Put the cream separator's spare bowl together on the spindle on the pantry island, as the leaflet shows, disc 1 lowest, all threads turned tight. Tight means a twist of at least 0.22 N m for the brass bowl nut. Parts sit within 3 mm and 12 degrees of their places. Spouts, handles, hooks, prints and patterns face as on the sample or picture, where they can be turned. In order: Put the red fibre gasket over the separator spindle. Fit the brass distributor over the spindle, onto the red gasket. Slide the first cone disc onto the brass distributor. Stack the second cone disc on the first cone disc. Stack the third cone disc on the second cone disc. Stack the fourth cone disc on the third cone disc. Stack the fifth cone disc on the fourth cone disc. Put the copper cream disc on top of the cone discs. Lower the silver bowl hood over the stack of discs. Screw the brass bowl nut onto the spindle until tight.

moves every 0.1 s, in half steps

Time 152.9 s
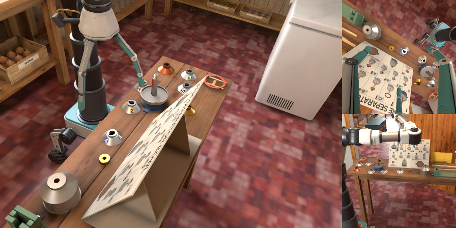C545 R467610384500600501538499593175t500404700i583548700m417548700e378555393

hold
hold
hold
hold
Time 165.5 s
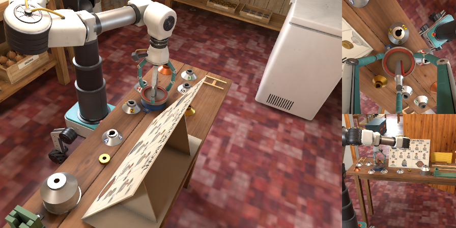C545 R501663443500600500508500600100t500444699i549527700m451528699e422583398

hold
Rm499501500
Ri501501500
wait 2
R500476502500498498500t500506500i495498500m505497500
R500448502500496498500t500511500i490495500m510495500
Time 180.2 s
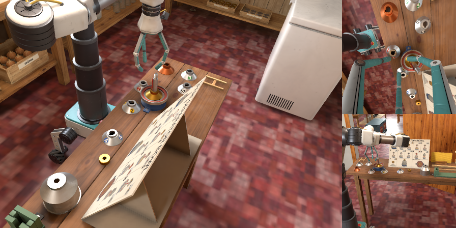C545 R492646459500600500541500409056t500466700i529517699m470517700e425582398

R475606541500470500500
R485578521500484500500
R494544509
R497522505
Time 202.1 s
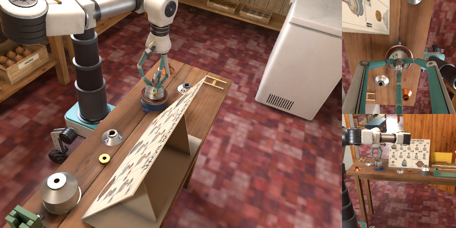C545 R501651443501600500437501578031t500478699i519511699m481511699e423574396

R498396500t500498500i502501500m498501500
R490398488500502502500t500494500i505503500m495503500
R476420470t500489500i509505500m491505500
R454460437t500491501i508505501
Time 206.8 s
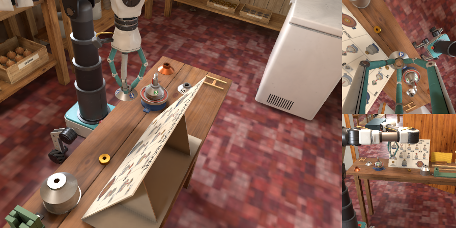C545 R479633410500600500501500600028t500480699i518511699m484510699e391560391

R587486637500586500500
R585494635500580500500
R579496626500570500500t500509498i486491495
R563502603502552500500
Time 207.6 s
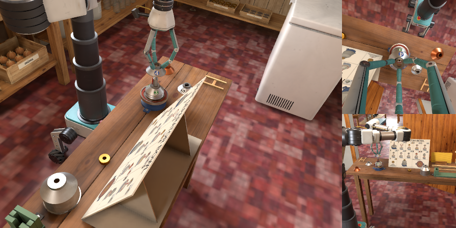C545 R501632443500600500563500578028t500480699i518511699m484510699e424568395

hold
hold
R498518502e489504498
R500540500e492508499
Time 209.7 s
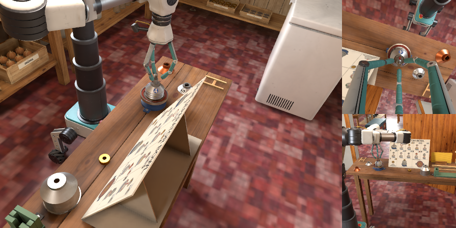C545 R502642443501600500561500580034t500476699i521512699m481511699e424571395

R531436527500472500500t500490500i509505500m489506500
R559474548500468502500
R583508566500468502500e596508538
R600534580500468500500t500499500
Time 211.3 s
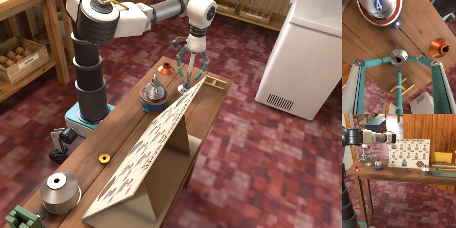C545 R535663468500600500518500598056t500466699i529517699m471517699e459583417

hold
R496514501t500502500i498499500m502498500
R496532501t500504500i496497500m504497500
R494542501t500504500e494514503
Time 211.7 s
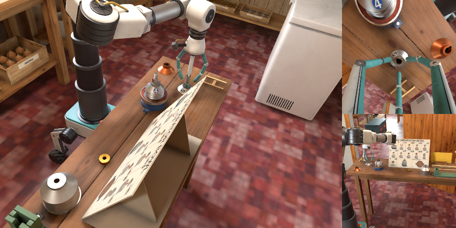C545 R535666467500600500518500598049t500469699i527515699m473515699e459584417

R496536503500498500500t500504500i496498500m504498500
R498522502t500504500i496498500m504498500
R498510502t500504500i496498500m504498500
Rt500504500i496498500m504498500
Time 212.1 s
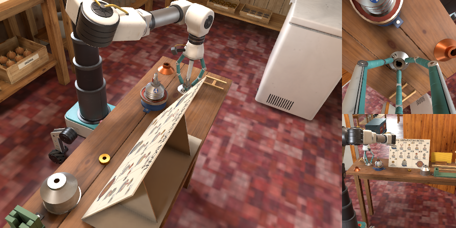C545 R535670467500600500517500598039t500474699i522513699m478513699e458586418

Rt500504500i496498500m504498500
Rt500504500i496498500m504498500
Rt500504500i496498500m504497500
Rt500499500i501500500m500499500
Rt500503499i496497498m505497498
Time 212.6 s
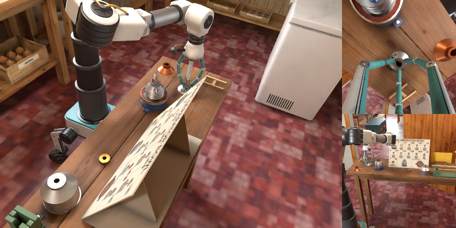C545 R535670467500600500517500598031t500478699i519511700m481511700e458586418

Rt500507498i491495497m509495497
hold
Rt500507498i490494497m509495497
Rt500508498i489493497m511495497
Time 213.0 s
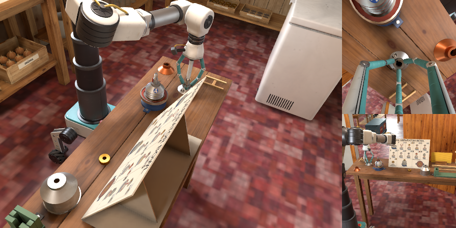C545 R535670467500600500517500598029t500479699i518511699m483509699e458586418

R500500500t500509497i488492496m512494496
Rt500510497i487492496m513494496
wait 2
R498478502500502500500
R498452502498508500500
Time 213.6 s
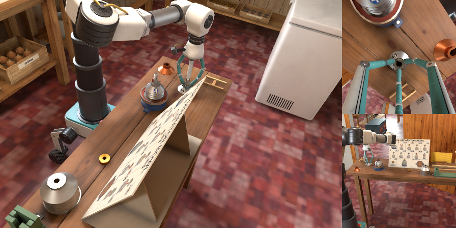C545 R535669467500600500518500598028t500480698i518511699m483509699e458586418

R496412501498528500500
R491380497500550500500
R480358489500574500500
R468350479500588500500e477442461
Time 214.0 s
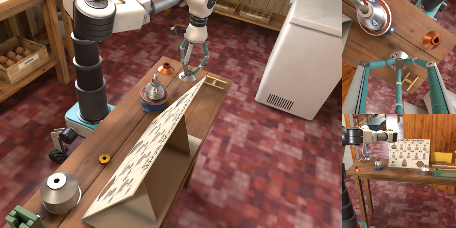C545 R533649466500600500546500589028t500480698i518511699m483510699e457580415

R445362463500598500500e459446452
R423382447500600500500e435450441
R398420429500600502500t500508498i487491496m514494496
R384454417500598502500
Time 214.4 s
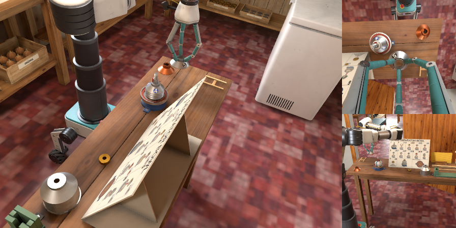C545 R520631456501600500587499549028t500480698i518511699m483510699e448571405

R382482417500592502500
R393496426500578502500
R421506447500552502500
R450516468500528502500
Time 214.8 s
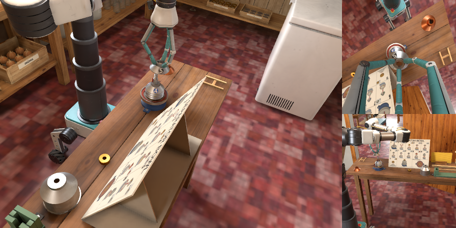C545 R503631444501600500600499509028t500480698i518510699m484510699e427570396

R477514486
hold
hold
hold
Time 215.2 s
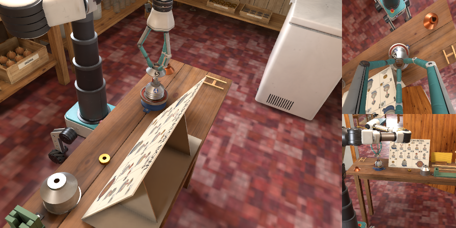C545 R501633443500600500600500507028t500480698i518510699m484510699e424570395

R499522504498502500500
R498546502
R496562503
R498560502500502500500
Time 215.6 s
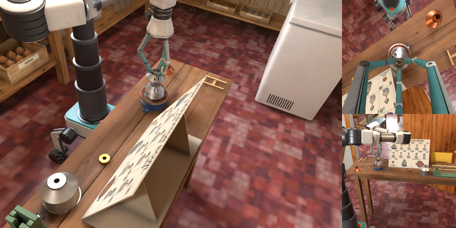C545 R501640443500600500600500506028t500480698i518510699m484510699e423573396

R498552502
R499542504
R498534502i486492495m513495496
R498530502
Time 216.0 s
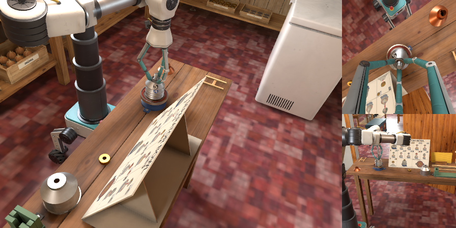C545 R501648443500600500600500505028t500480698i518510699m484510699e423576396

R498520502
hold
hold
hold
Rt500504499i493496498m507497498
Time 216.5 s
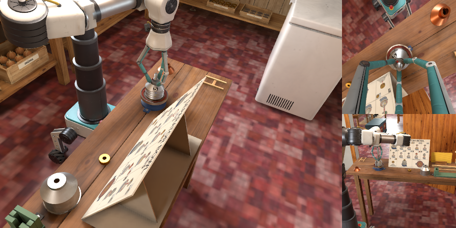C545 R501650443500600500600500505028t500480698i518510699m484510699e422578397

R498494502t500499500i500500501m501500500e495490497
R499474504i501500500m499501500
R499452504t500499500i501501500m498501500
R502432514500498500500t500498500i501501499m498501500
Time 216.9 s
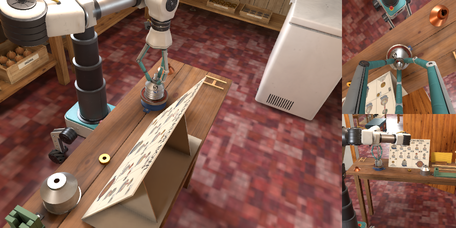C545 R501647443500600500600500505031t500478699i520511700m482511699e423575396

R503426528500494500500t500497500i502501500m497502500
R512446565500492500500t500491500i508504500m491505500
R518476600498490500500t500490501i509505500m490506500
R525508632498488500500m492504500
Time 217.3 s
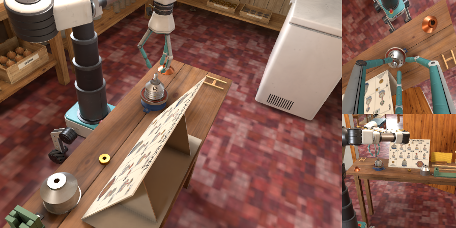C545 R503637451500600500600500509049t500469699i526515699m474516699e429574398

R528528647498488500500e603534553
R529538653500488500500t500499500
R527542654500488500500t500499500
R527544654502488500500
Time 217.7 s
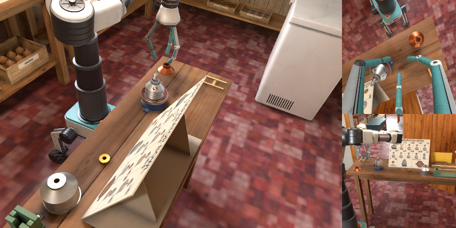C545 R508643476500600499599500516056t500466700i529517699m470517699e449580408

R526548648502488500500
R523562628502488500500
R516576601500490500500
R509574563
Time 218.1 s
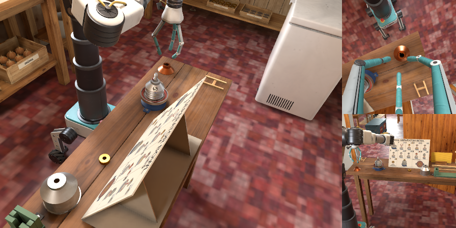C545 R513653498499600499597501523056t500466700i529517699m470517699e462588423

R504562534
R500538512
R499520504
hold
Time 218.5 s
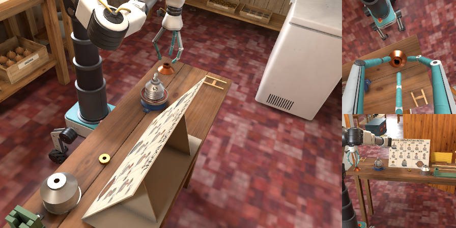C545 R513662502499600499597501524056t500466700i529517699m470517699e463593426

hold
hold
R497516494t500503500i498499500m502499500
R496532487t500505500i496498500m504498500
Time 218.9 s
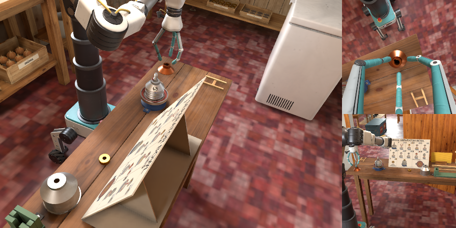C545 R513663501500600500597500524053t500468700i529516699m471517699e463593426

R496542487500500498500t500505500e481510487
R497536492t500505500i496498500m504498500
R498522500t500505500i496498500m504498500
Rt500505500i496498500m504498500
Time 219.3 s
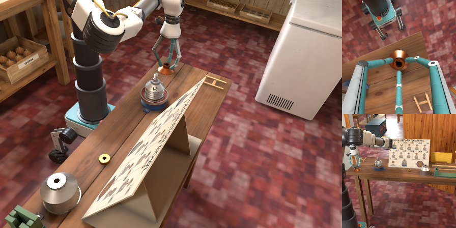C545 R513669500500600500597500524040t500475700i523514699m477514699e461595425

Rt500505500i496498500m504498500
Rt500505500i496498500m504497500
Rt500505500i496498500m504497500
Rt500505500i496497500m504498500
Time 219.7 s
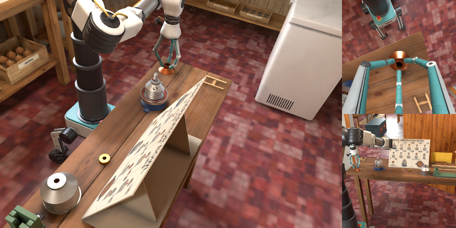C545 R513669500500600500597500524031t500480700i519512699m481511699e460595425

Rt500501500i500499500m500500501
Rt500505498i495496498m506497498
Rt500509497i488494496m512492496
Rt500512496i484492495m517490494
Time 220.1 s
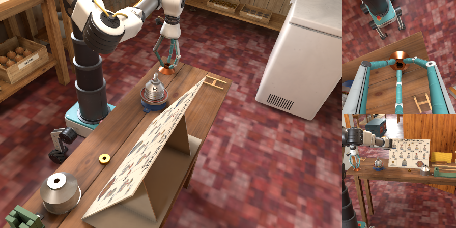C545 R513669500500600500597500524027t500482699i518510699m482511699e461595425

R498486502i484492495m516490494
R498466502
R500430498500502500500i485493495
R497396494500508500500
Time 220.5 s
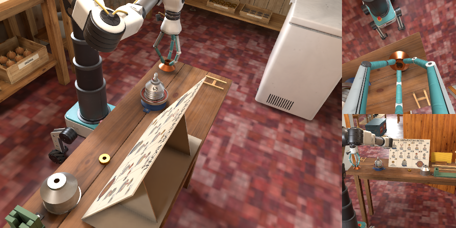C545 R513665500501600500597500523027t500483699i517510699m482511699e461594424

R495368481500514500500
R490356465500518500500
R485360438500520502500e482404442
R478378410500522502500e458394426
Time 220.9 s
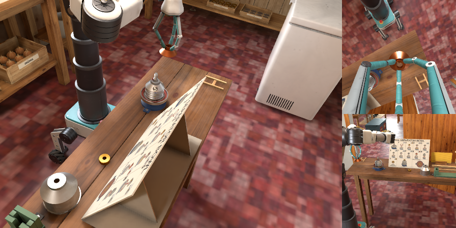C545 R511640492501600500599499513027t500483699i517510699m482511699e461583419

R474404387500524502500e428410413
R468438368500524500500e402442416
R466464356500524500500
R467484349498524500500
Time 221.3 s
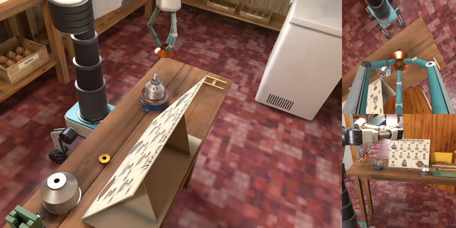C545 R506630470501600500600499499027t500483699i517510699m482511699e446570405

R468494353498522502500t500510497i484494495m517490494
R470498363498518502500
R474502389498512500500
R482510424498508500500m516491494
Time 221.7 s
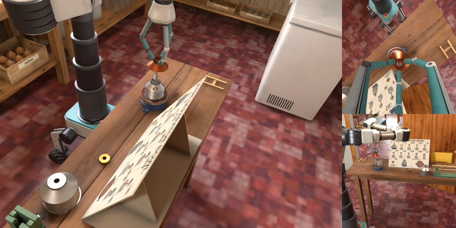C545 R501630447500600500599500489027t500483699i517511699m481510699e428568396

R491514459
hold
R498504498
hold
